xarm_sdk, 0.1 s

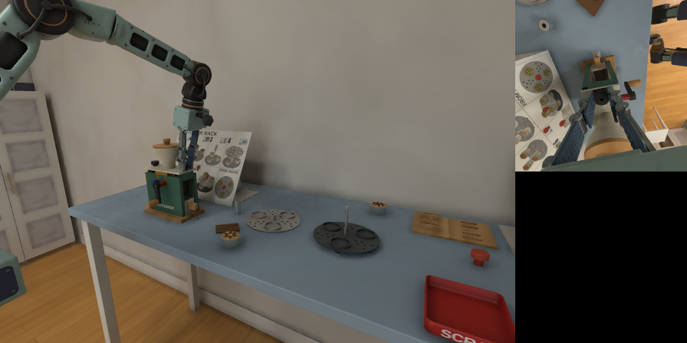R 566 -89 191, 1 26 -96, -100 0 -1, 25. Base. Camera -81 -690 373, 86 45 -25, 46 -89 -2
arm.set_servo_cartesian([566.4, -88.5, 191.1, -179.3, 15.2, -90.0])
arm.set_gripper_position(155)
base.move(0.0, 0.0, 0.0)

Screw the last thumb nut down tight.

arm.set_servo_cartesian([564.6, -87.3, 191.1, -180.0, 15.2, -118.6])
arm.set_gripper_position(96)
base.move(0.1, -0.1, 0.0)
